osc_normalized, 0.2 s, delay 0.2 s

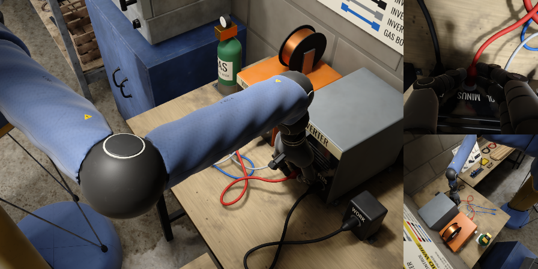R 450 -876 74, 20 -6 -98, 30 95 0, 15, tips 0 -19 177, 15 19 178, -15 19 179. Base. Camera -212 -1103 1011, 51 42 -75, 59 -80 -6

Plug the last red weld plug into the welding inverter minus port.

[0.013, -0.008, -0.001, 0.000, 0.000, 0.000, 1.00, 0.000, 0.039, -0.024, 0.000, -0.032, -0.013, 0.000, -0.036, -0.017, 0.000, 0.000, 0.000]
